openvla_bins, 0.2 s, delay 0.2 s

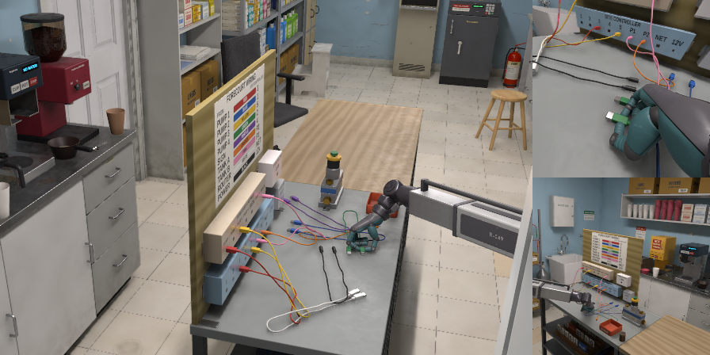R 308 246 2047, -2 100 -7, -100 -2 6, 0, tips 18 35 103, 19 58 103, 6 35 84, -8 31 76, -18 32 68. Base. Camera 1028, 2 -92 -40

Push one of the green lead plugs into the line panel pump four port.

128 122 126 128 128 128 0 127 127 129 127 128 129 128 128 126 128 128 127 128 127 126 128 128 128
